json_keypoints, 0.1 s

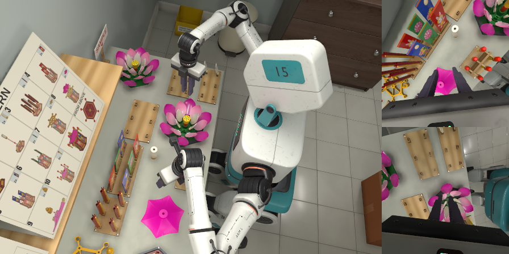R 380 -136 167, -11 4 -99, -94 31 12, 20. L 346 260 148, 24 0 -97, -63 -76 -16, 46. Base. Camera 286 651 1265, 3 -49 -87, -96 -27 12
{"right": {"points": [393.6, -141.2, 286.5, 399.4, -142.7, 165.0, 361.5, -130.2, 169.6]}, "left": {"points": [316.9, 260.2, 264.3, 325.5, 234.8, 142.8, 367.0, 285.3, 153.2]}, "base": [0.0, 0.0, 0.000]}

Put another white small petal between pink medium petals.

{"right": {"points": [380.4, -198.8, 285.0, 384.8, -200.0, 163.4, 345.9, -191.1, 168.6]}, "left": {"points": [316.9, 260.1, 264.1, 325.4, 234.8, 142.5, 366.9, 285.4, 153.0]}, "base": [-0.1, 0.0, 0.000]}
